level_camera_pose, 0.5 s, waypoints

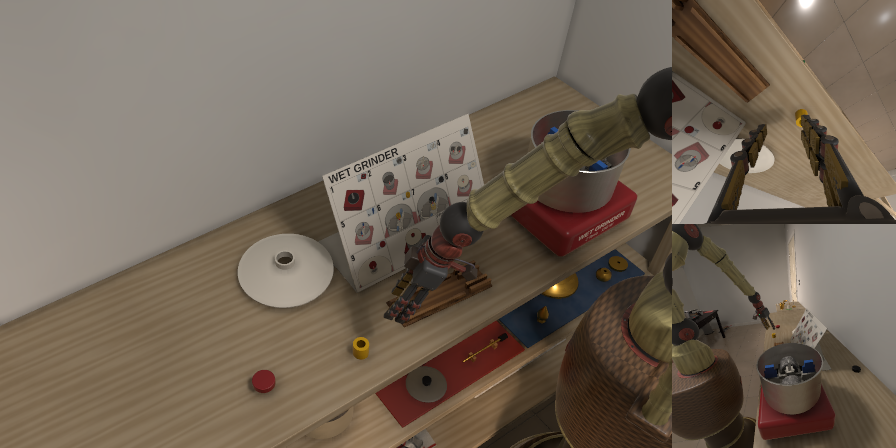R 124 1220 932, -37 93 7, -12 3 -99, 56. Base. Camera 1360, 0 73 69, 100 1 0
R531805483463593507488503401056 B500500500

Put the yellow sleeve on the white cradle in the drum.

R519817475460592504491500400056
